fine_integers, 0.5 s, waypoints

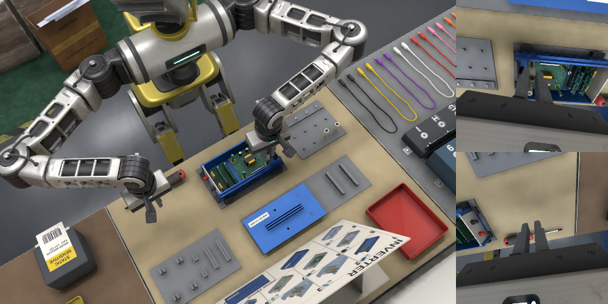R 368 -250 120, 0 0 -100, 5 -100 0, 11. L 376 91 88, 1 0 -100, -9 -100 0, 13. Base. Camera 835 -209 1155, -43 17 -89, 48 87 -7
36811,-24995,12032,-31391,-747,-16,1081,37615,9129,8825,31362,-1457,81,1274,0,0,0

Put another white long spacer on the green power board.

36833,-24983,12002,-31391,-749,-16,1081,37610,9125,7563,31363,-1454,92,0,-1,-1,-2
